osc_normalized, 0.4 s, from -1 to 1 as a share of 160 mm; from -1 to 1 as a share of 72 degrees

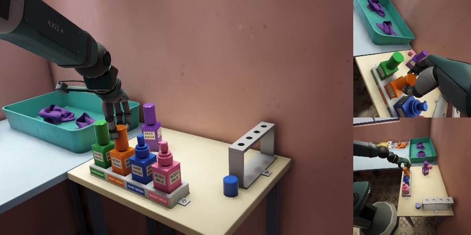R 509 231 948, 0 0 -100, 90 43 0, 33, tips 15 22 124, 24 70 126, 6 70 126. Base. Camera 7 -395 1269, 71 61 -35, 63 -78 -7

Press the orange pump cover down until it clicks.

[-0.004, 0.002, 0.005, 0.000, 0.000, 0.000, 0.01, -0.001, -0.065, 0.001, 0.002, 0.069, 0.003, 0.006, 0.070, 0.004, 0.000, 0.000, 0.000]
